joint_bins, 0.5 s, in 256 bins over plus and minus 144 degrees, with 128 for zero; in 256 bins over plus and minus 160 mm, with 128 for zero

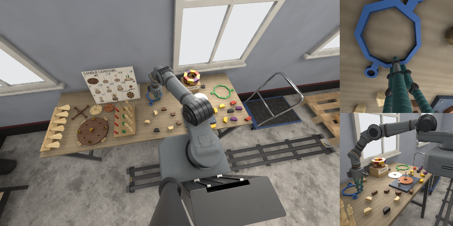R joints -1 -20 90 49 -12 47 -43, 647 177 14, 0 0 -100, 79 -61 -1, 19. Torso joints 905. Base. Camera 3 159 939, 46 -7 -89, -16 -99 0

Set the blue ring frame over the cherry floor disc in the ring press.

131 125 122 135 129 126 130 0 128 128 128 128
